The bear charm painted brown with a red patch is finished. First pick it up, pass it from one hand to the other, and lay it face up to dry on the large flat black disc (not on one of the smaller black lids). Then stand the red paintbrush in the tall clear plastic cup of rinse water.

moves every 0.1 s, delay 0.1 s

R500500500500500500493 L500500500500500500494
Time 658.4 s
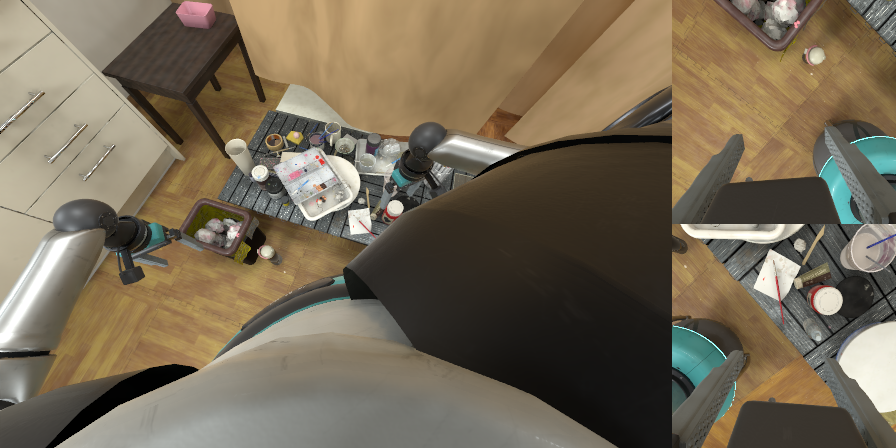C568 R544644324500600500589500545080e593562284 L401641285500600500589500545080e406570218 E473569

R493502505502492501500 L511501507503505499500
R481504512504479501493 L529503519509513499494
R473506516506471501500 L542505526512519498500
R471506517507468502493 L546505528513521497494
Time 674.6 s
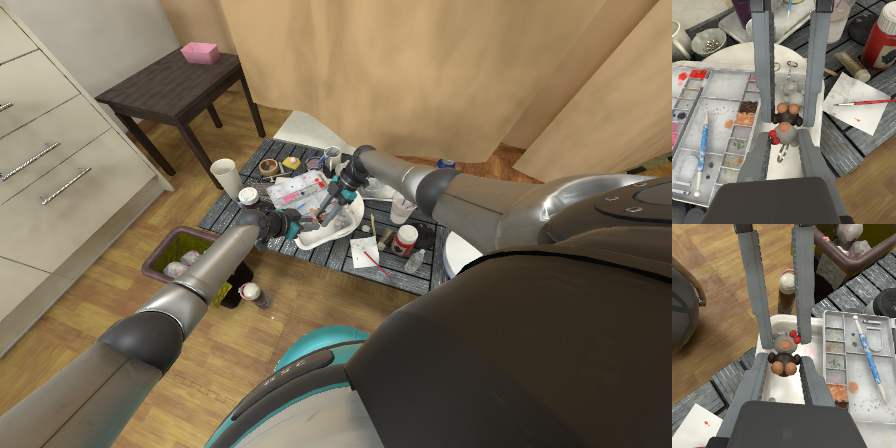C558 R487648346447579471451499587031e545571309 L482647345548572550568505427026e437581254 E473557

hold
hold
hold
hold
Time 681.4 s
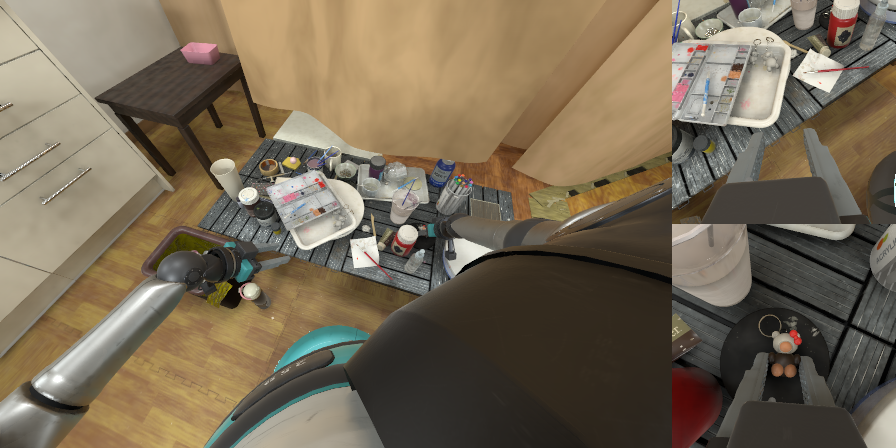C558 R582683354497591542600501504031e575576287 L464633313549572549567505426038e410577222 E473557

R500504500
R500503499
R500500499
hold
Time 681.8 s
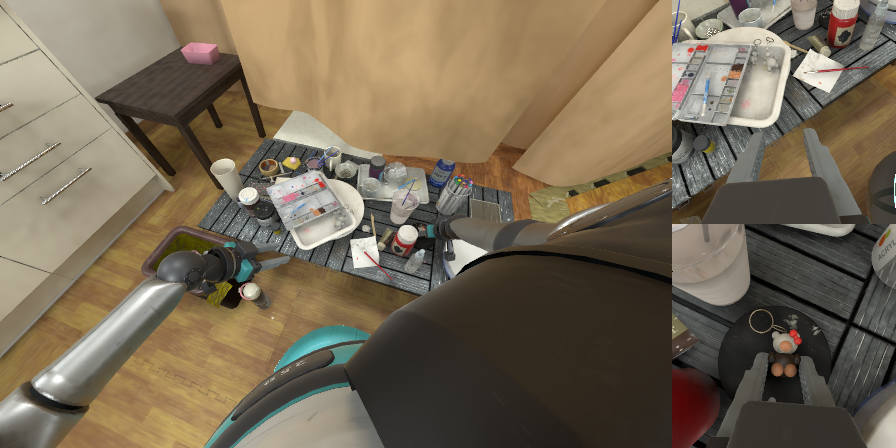C558 R582684355497591542600501504031e574577288 L464633313549572549567505426038e410577222 E473557

hold
hold
hold
hold
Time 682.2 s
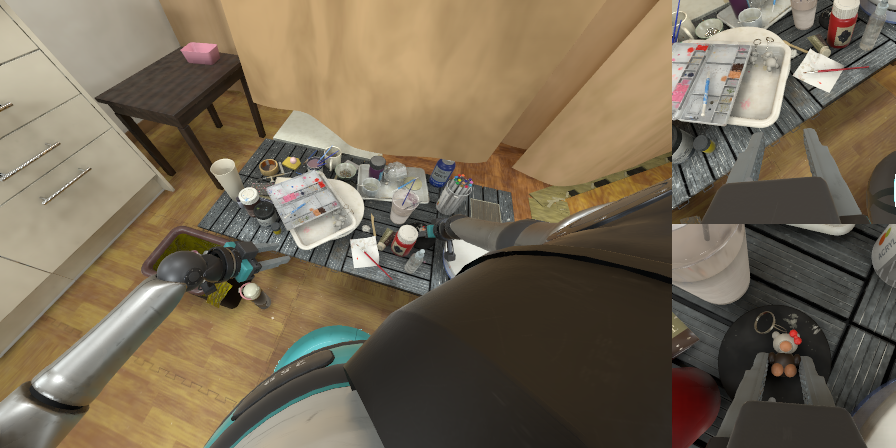C558 R582684354497591542600501504031e575577288 L464633313549572549567505426038e410577222 E473557

hold
hold
hold
hold
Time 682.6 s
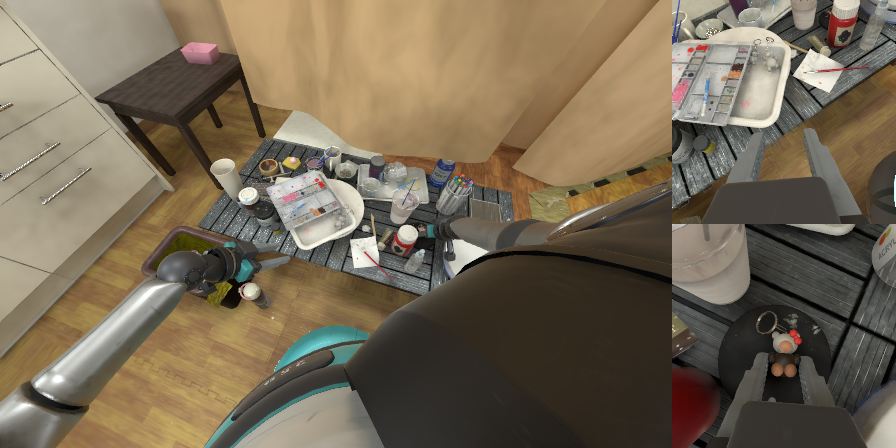C558 R582684354497591542600501504031e574577288 L464633313549572549567505426038e410577222 E473557

hold
hold
hold
hold
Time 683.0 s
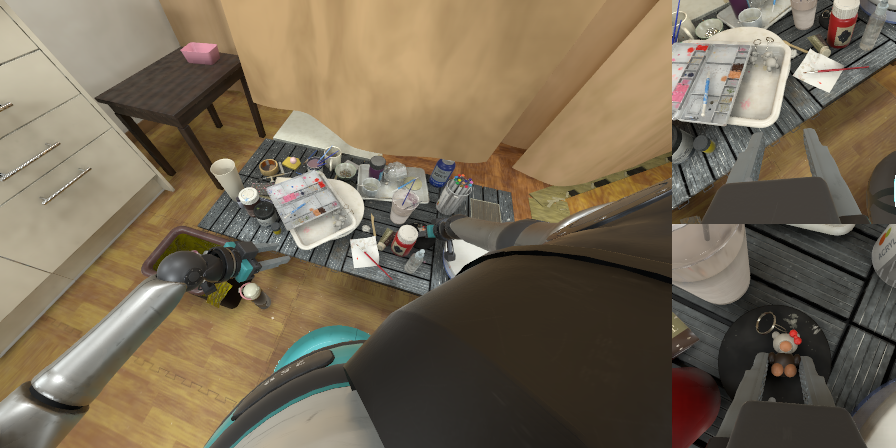C558 R582684354497591542600501504031e575577288 L464633313549572549567505426038e410577222 E473557

hold
hold
hold
hold
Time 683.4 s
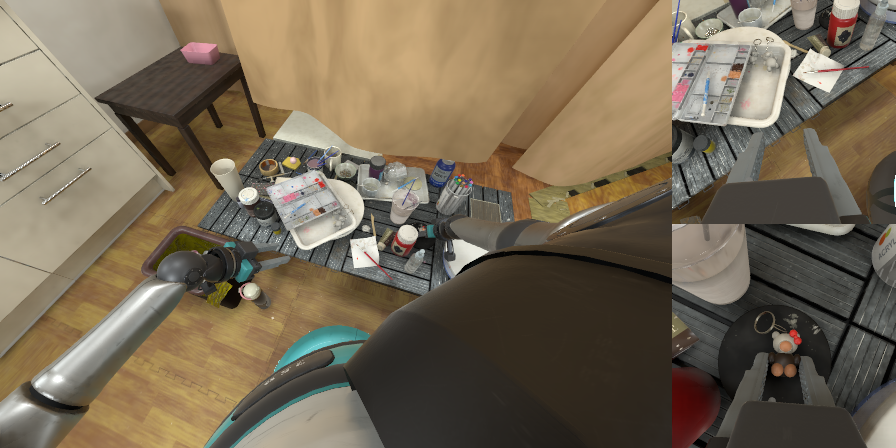C558 R582684354497591542600501504031e575577288 L464633313549572549567505426038e410577222 E473557

hold
hold
hold
hold
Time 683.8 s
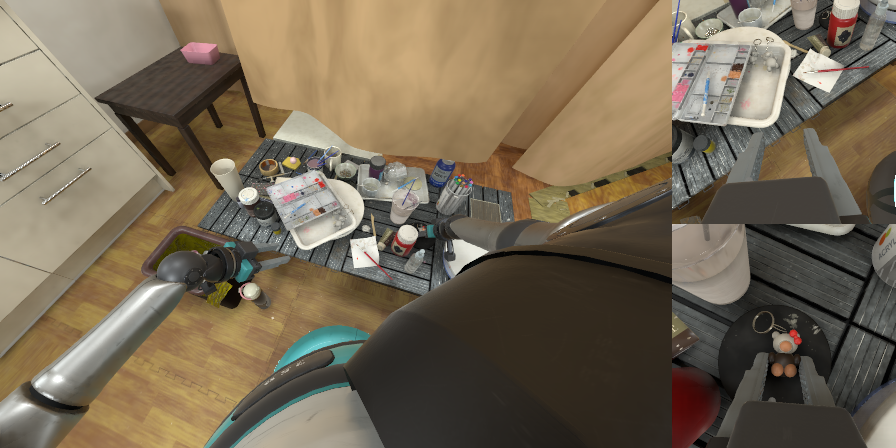C558 R582684354497591542600501504031e575577288 L464633313549572549567505426038e410577222 E473557

hold
hold
hold
hold
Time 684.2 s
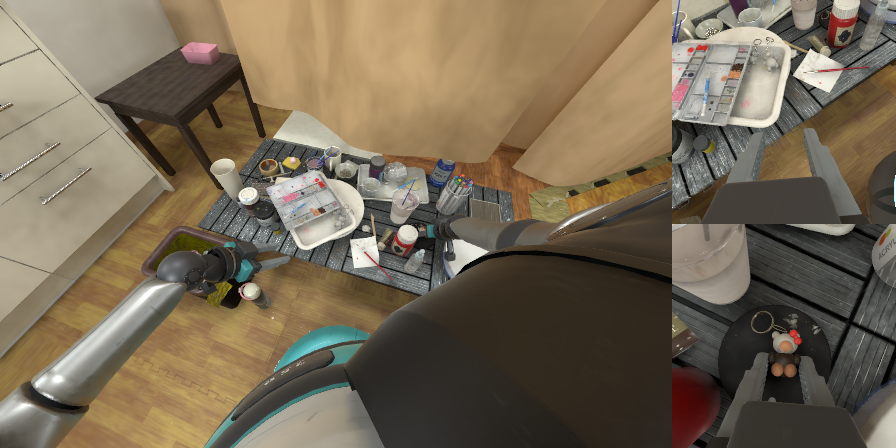C558 R582684354497591542600501504031e575577288 L464633313549572549567505426038e410577222 E473557

hold
hold
hold
hold
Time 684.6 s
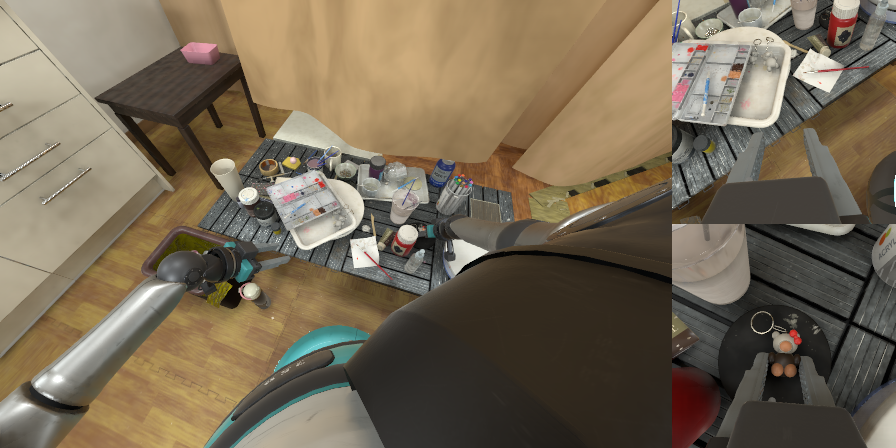C558 R582684354497591542600501504031e575577288 L464633313549572549567505426038e410577222 E473557

hold
hold
hold
hold
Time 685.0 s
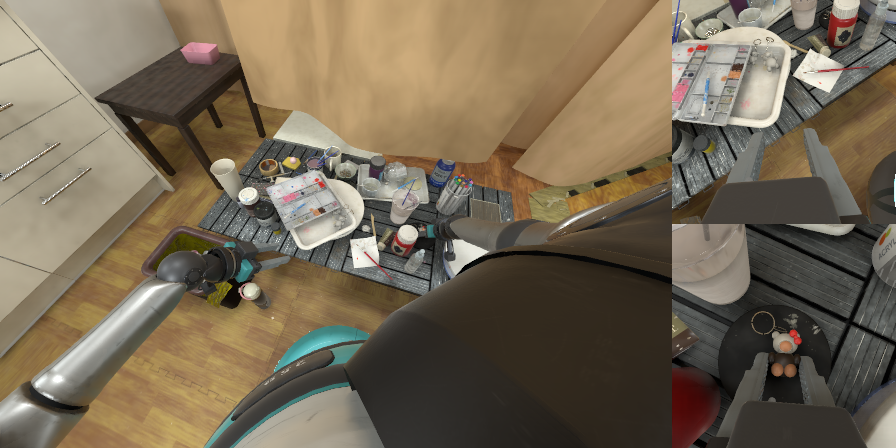C558 R582684354497591542600501504031e575577288 L464633313549572549567505426038e410577222 E473557

hold
R500500500500501500510
R500500500500501500508
R500500500
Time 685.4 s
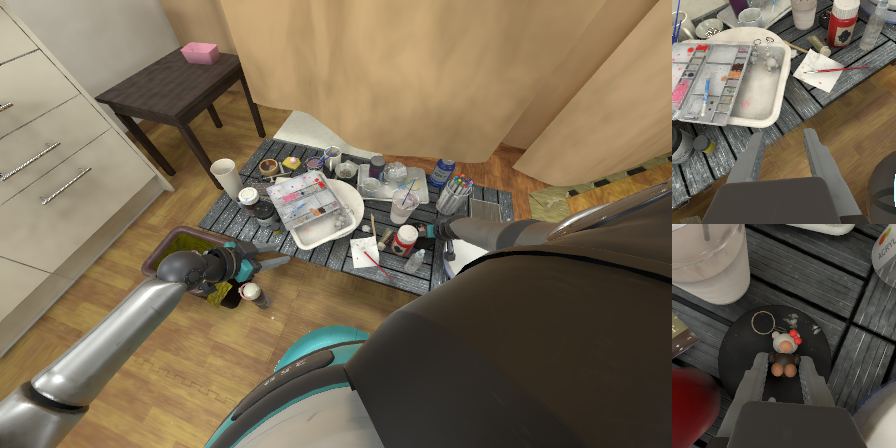C558 R582684354498591542600501504034e575577287 L464633313549572549567505426038e410577222 E473557

hold
R500499500500499500500
R500493501500497500500
R499486501500494500500
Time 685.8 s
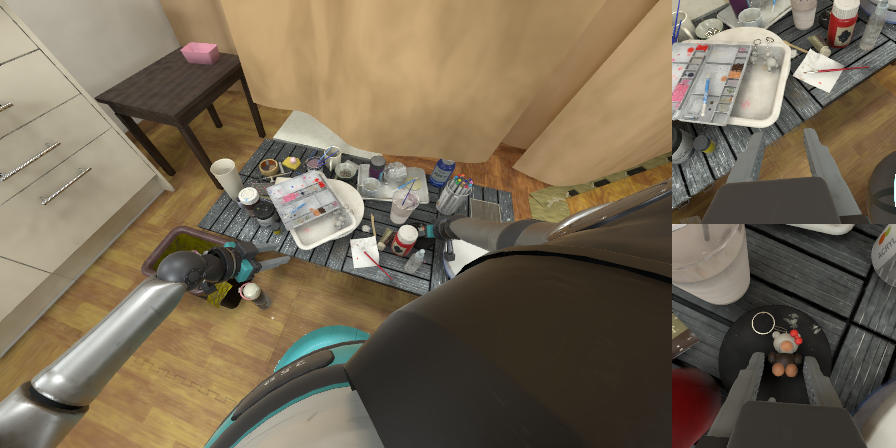C558 R582684354497591542600501504039e575577287 L464633313549572549567505426038e410577222 E473557

R497484500500489500500
R495486500500484500500
R494487501500482500500
R493486502500481500500
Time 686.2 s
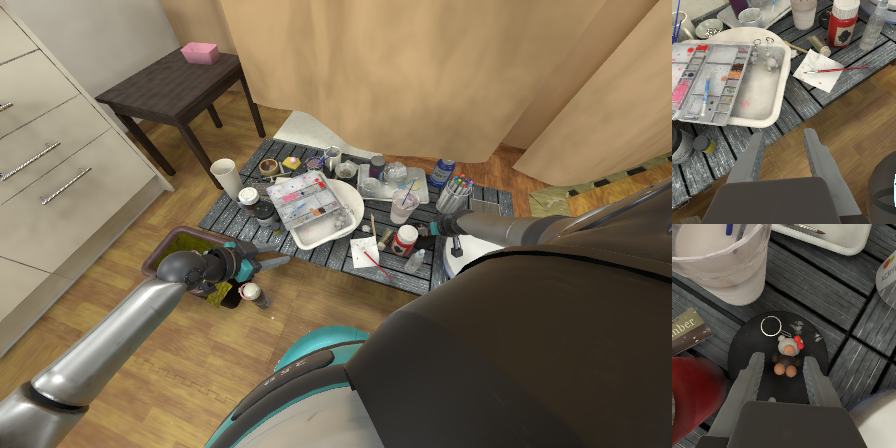C558 R581678354491591541598501519039e582572286 L464633313549572549567505426038e410577222 E473557

R493482501498479500500
R490476500497478499500
R487468499496477497500
R485463496494478496500
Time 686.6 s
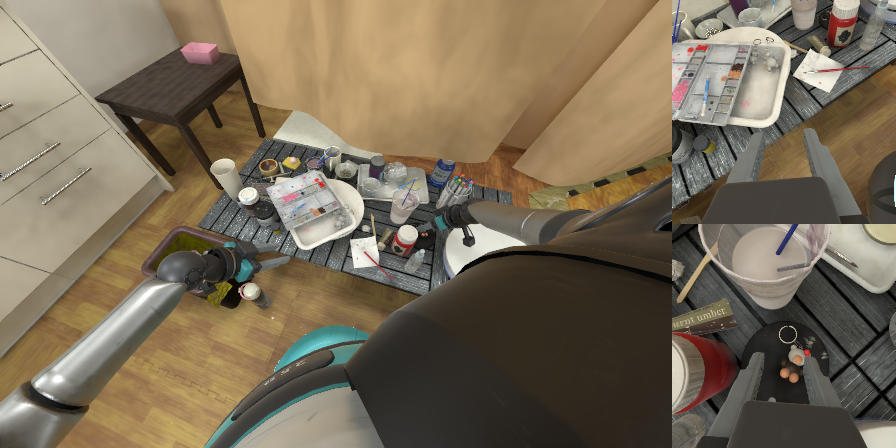C558 R578670355480592535588501548039e587567286 L464633313549572549567505426038e410577222 E473557

R483460491492485495500
R481460485491494493500
R478467480491500493500
R473476477492501494492
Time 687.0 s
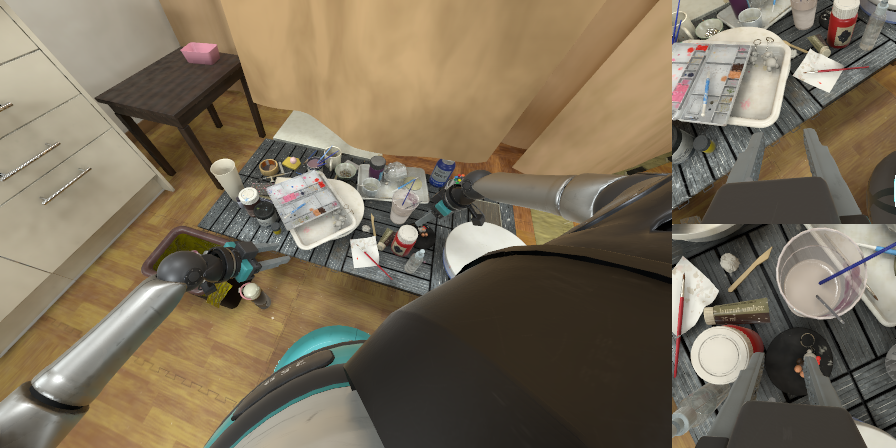C558 R569651350484597519575500566039e596549290 L464633313549572549567505426038e410577222 E473557

R467488473494501495500
R463498470496501496492
R460504468497501498494
R459507468497500498492
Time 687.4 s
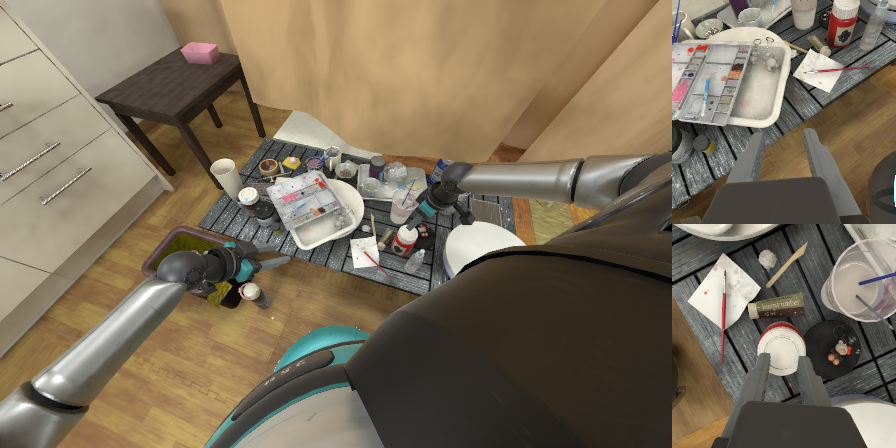C558 R557647340490599512576500565026e597547291 L464633313549572549567505426038e410577222 E473557

R462512469497500497500
R467517474497500498500
R476524481498500499500
R485530487499500499497
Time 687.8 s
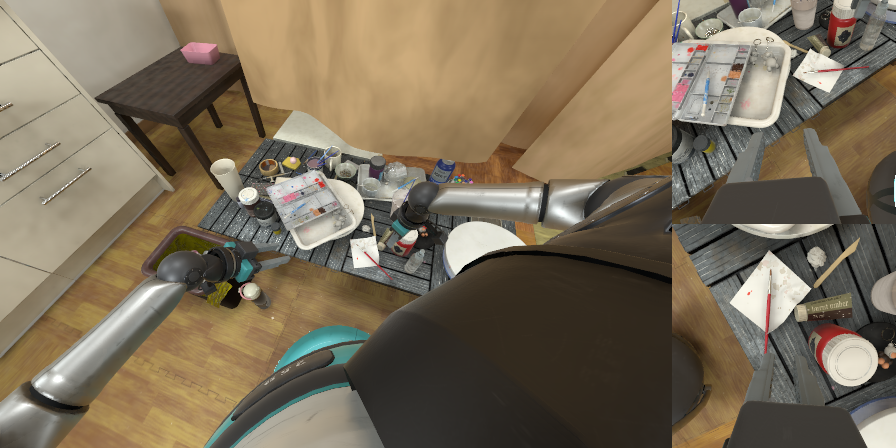C558 R540653326494600507576500565018e591560289 L464633313549572549567505426038e410577222 E473557

R492536494
R496541498
R499544500
R500542499
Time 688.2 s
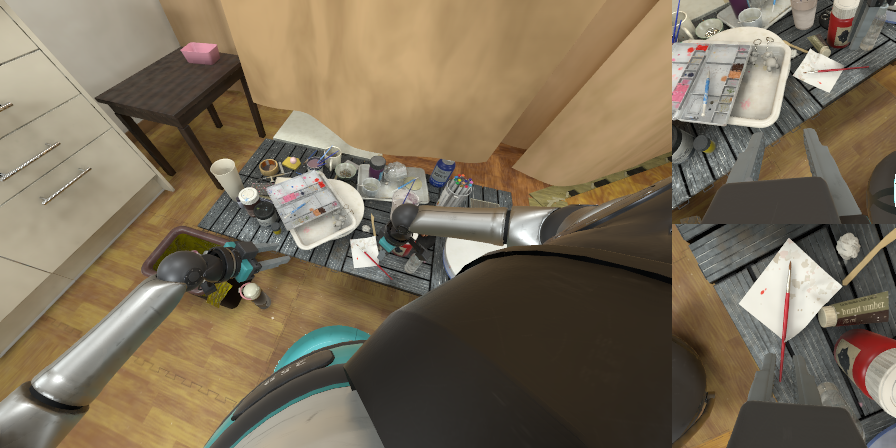C558 R537667324495600507576500565015e585569287 L464633313549572549567505426038e410577222 E473557

R501527499
R501510500
hold
hold
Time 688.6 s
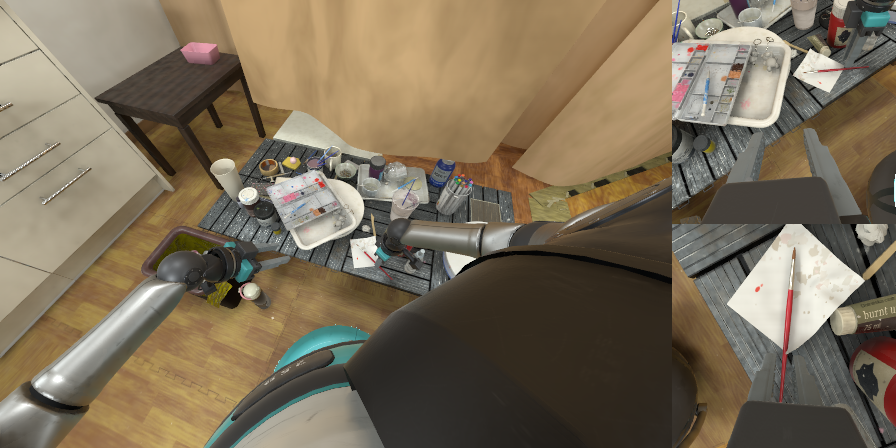C558 R537679323495600507576500565015e578575286 L464633313549572549567505426038e410577222 E473557

R497504501500500500494
R496509502
R497511502
R500509502
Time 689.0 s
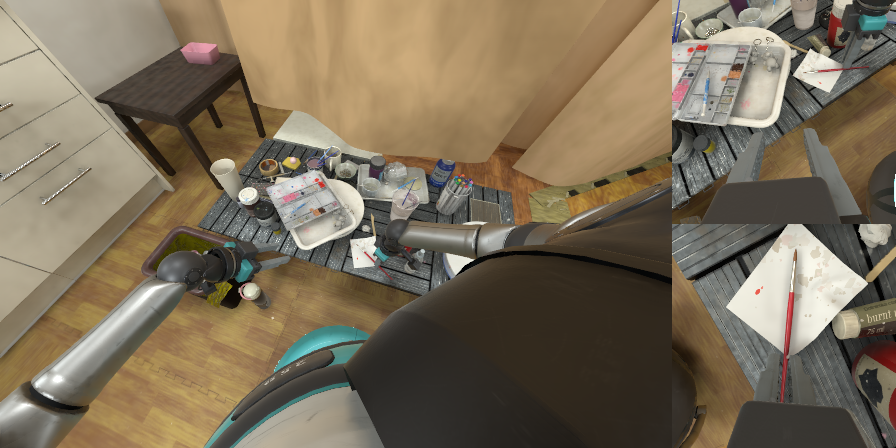C558 R536681324495600507576500565008e577576286 L464633313549572549567505426038e410577222 E473557

R501508502
R501507502
hold
hold
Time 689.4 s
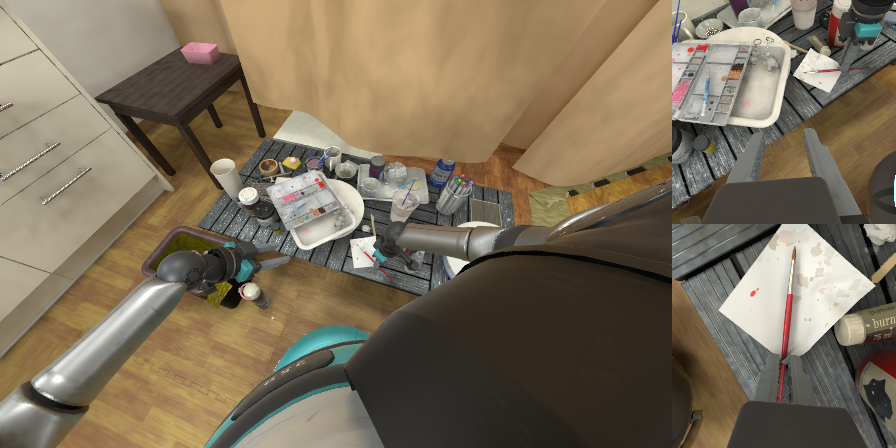C558 R536685325495600507576500565008e574578286 L464633313549572549567505426038e410577222 E473557

R500500500
hold
hold
R500502500
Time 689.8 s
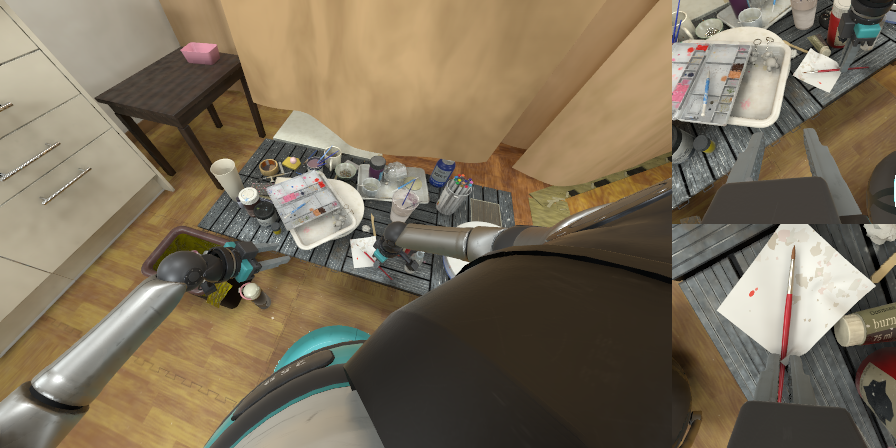C558 R536685325495600507576500565008e574578286 L464633313549572549567505426038e410577222 E473557

R500504500
R500504500
R500504500
R500505500
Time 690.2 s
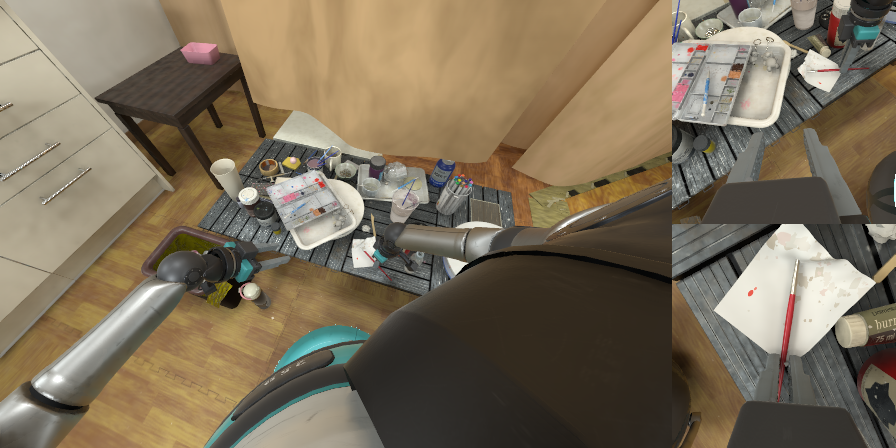C558 R536686325495600507576500565008e573579286 L464633313549572549567505426038e410577222 E473557

hold
hold
hold
R500503499
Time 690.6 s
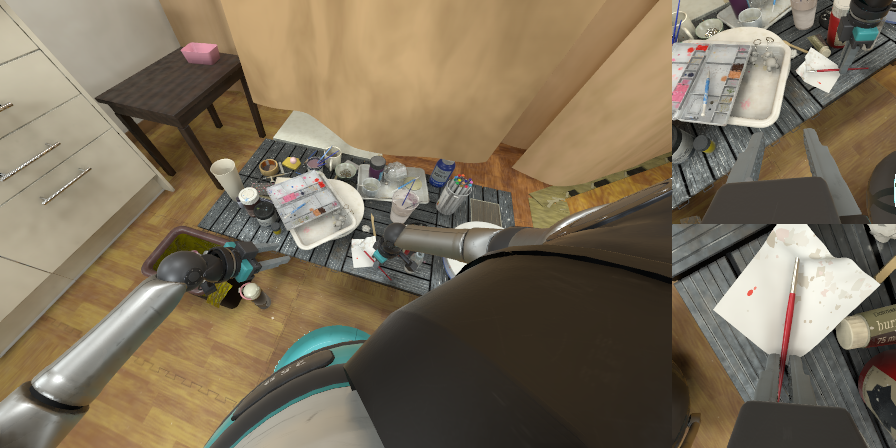C558 R536686325495600507576500565008e572579286 L464633313549572549567505426038e410577222 E473557

hold
R500504499
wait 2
R501499499
R501494499500500500505
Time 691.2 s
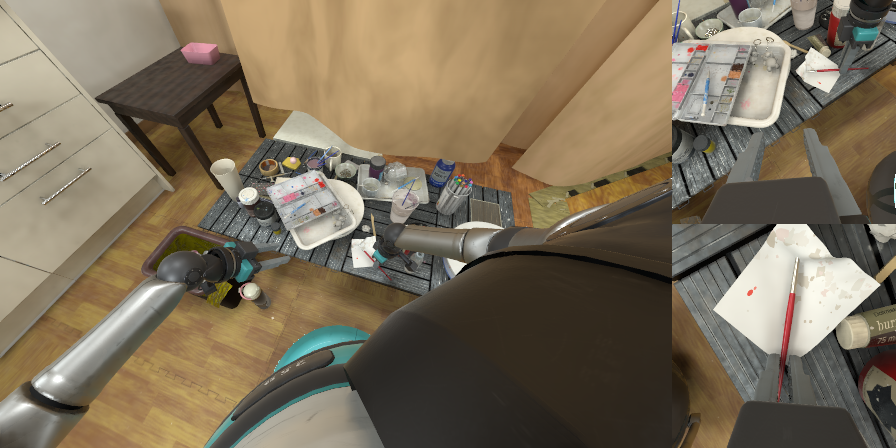C558 R536686325494600507576500565008e572579286 L464633313549572549567505426038e410577222 E473557

R503491498503500502500
R505491495506501505507
R508494490509501508500
R508496488512502510512
